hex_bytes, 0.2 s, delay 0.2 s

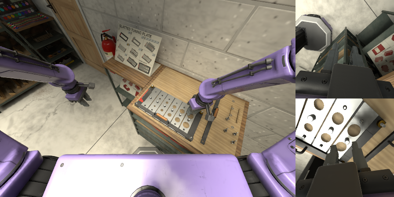R 252 517 233, 0 100 -1, 98 0 20, 33. L -355 499 289, 0 100 -1, 4 1 100, 28. Base. Head 0 58. Camera 630, 0 85 53, 100 0 0

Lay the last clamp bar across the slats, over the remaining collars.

8269937FC7EA8009D6A72800800800800800800B2F800800800800800
